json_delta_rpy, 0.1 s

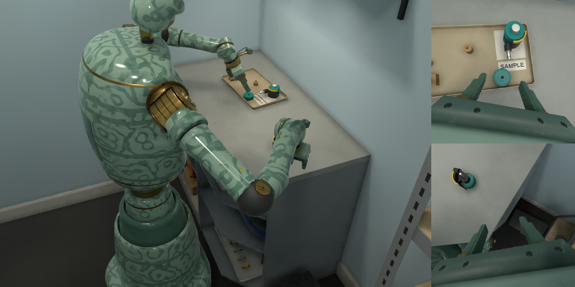R 461 -258 879, 31 27 -91, 66 -75 0, 69. L 562 306 855, 43 -12 -89, -26 -97 0, 71. Base. Camera -156 -1113 1790, 29 73 -63, 92 -39 -2

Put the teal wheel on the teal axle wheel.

{"left": {"position": {"x": 2.9, "y": -1.2, "z": -9.3}}}
